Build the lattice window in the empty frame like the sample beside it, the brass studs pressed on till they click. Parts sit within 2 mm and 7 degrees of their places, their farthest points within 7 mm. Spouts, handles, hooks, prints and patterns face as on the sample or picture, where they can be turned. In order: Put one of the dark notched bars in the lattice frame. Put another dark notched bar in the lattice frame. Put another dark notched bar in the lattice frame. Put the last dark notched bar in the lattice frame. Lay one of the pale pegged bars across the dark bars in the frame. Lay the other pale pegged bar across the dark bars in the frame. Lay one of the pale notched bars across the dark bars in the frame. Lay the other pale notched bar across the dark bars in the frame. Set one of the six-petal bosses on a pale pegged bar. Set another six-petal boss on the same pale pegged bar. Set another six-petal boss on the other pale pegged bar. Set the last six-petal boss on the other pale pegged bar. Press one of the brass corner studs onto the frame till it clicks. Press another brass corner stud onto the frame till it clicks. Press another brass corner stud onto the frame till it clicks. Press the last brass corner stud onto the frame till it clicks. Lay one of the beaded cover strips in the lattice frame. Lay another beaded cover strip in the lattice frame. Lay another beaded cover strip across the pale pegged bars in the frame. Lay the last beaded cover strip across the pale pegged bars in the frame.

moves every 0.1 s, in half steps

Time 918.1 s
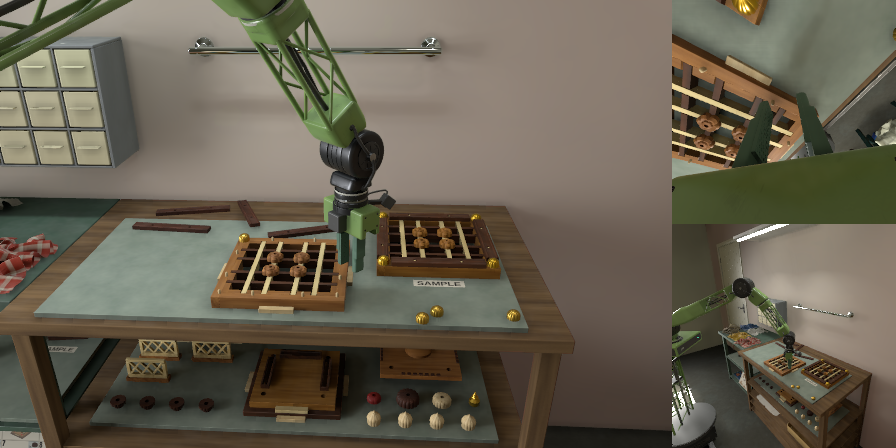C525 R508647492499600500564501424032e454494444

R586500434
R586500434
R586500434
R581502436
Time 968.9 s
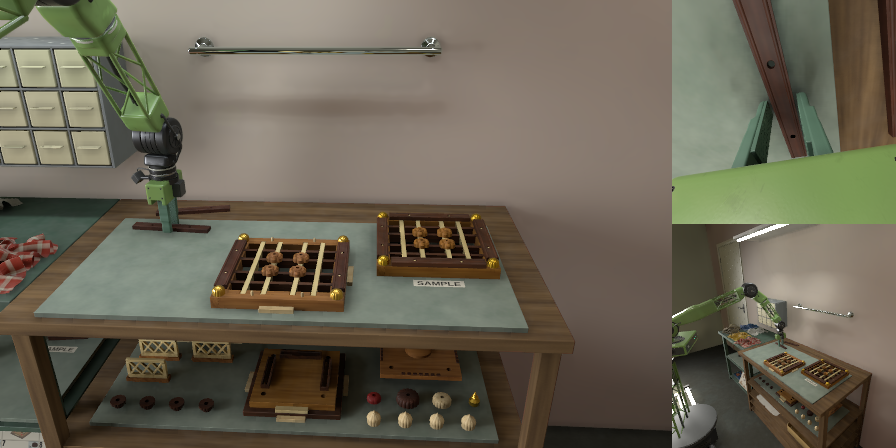C525 R395662569500600500514500599033e378507500

R500506500
hold
R500500500500500500468
R500500500
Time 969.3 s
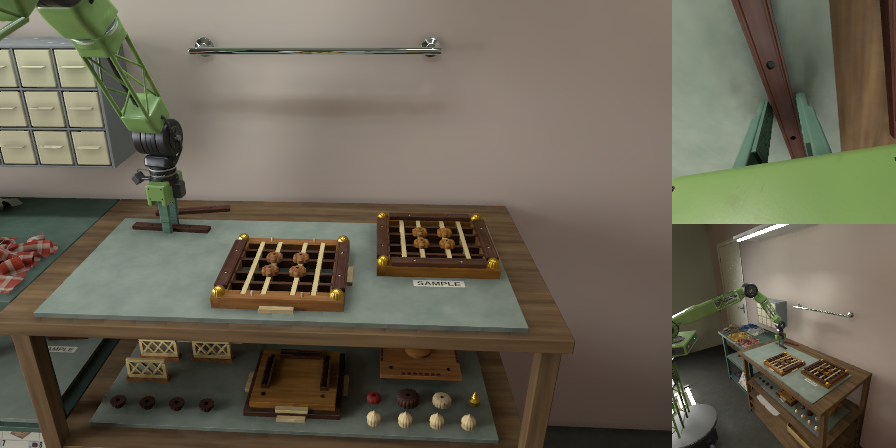C525 R395662569500600500514500599027e378507500

hold
hold
hold
hold
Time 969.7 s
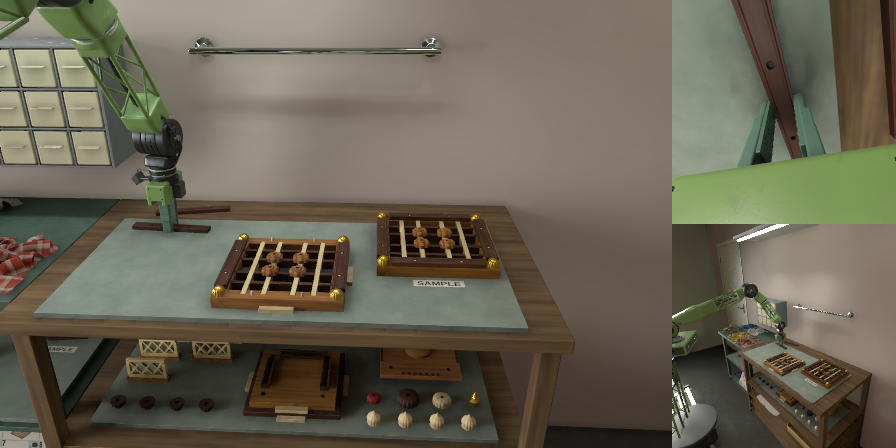C525 R395662569500600500514500599025e378507500

hold
hold
R500484500
R501464498
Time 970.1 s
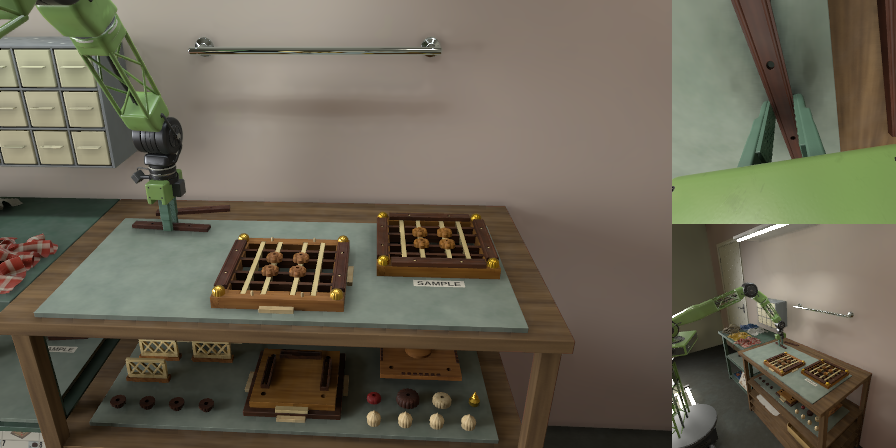C525 R395660569500600500514500599024e378506500

R510444487
R524438472
R544448450
R558464432500498500500
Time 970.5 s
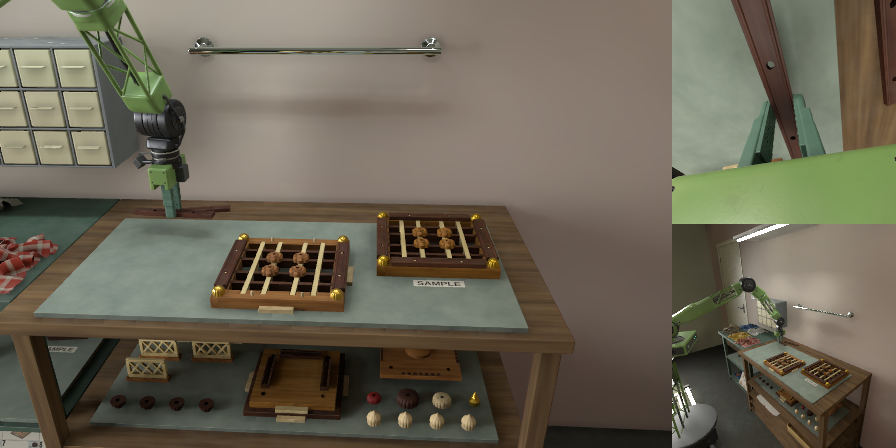C525 R402649561500600501514499599024e381495494

R566484421
R570494418498498499500
R570500418
R569500420499498502500
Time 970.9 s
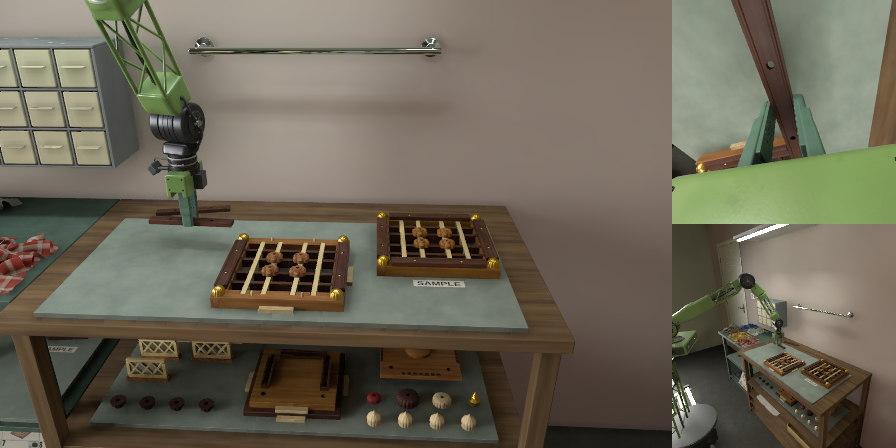C525 R416647544500600500512499599024e392487487

R570500418499498502500
R570500418
R570500418498498499500
R569500420
